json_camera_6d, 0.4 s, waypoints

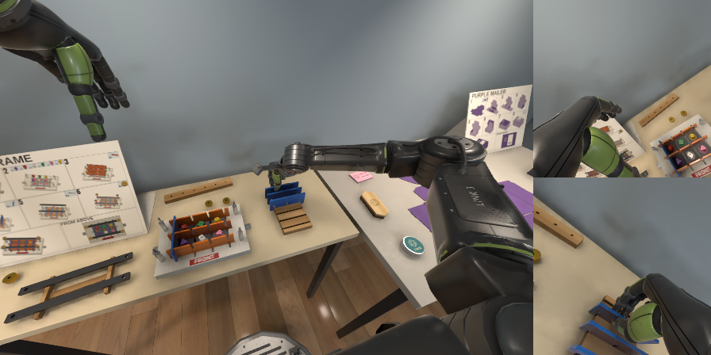R 33 32 684, 0 74 67, -29 -64 71, 1, tips 15 39 124, 24 55 125, 6 55 125, -10 40 64, -21 39 57. L -245 -98 292, 0 74 68, 29 65 -71, 96, tips 15 12 123, 21 -106 124, 4 -106 125, -13 -107 122, -28 -104 102. Base. Camera 550, 0 -74 -68
{"right": {"position": [0.033, 0.032, 0.684], "rotation": [-0.958, 0.192, -0.213, -0.287, -0.644, 0.709], "gripper": 0.001, "thumb": [0.015, 0.039, 0.124], "index": [0.024, 0.055, 0.125], "middle": [0.006, 0.055, 0.125], "ring": [-0.010, 0.040, 0.064], "little": [-0.021, 0.039, 0.057]}, "left": {"position": [-0.245, -0.098, 0.292], "rotation": [0.956, -0.198, 0.216, 0.293, 0.645, -0.705], "gripper": 0.096, "thumb": [0.015, 0.012, 0.123], "index": [0.021, -0.106, 0.124], "middle": [0.004, -0.106, 0.125], "ring": [-0.013, -0.107, 0.122], "little": [-0.028, -0.104, 0.102]}, "base": [0.000, 0.000, 0.000]}

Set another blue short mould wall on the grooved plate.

{"right": {"position": [0.032, 0.015, 0.669], "rotation": [-0.958, 0.192, -0.213, -0.287, -0.645, 0.709], "gripper": 0.000, "thumb": [0.016, 0.050, 0.121], "index": [0.023, 0.051, 0.123], "middle": [0.005, 0.049, 0.122], "ring": [-0.010, 0.040, 0.060], "little": [-0.020, 0.039, 0.054]}, "left": {"position": [-0.244, -0.098, 0.292], "rotation": [0.956, -0.198, 0.217, 0.293, 0.646, -0.705], "gripper": 0.096, "thumb": [0.015, 0.012, 0.123], "index": [0.021, -0.106, 0.124], "middle": [0.004, -0.106, 0.125], "ring": [-0.013, -0.107, 0.122], "little": [-0.028, -0.104, 0.102]}, "base": [0.000, 0.000, 0.000]}
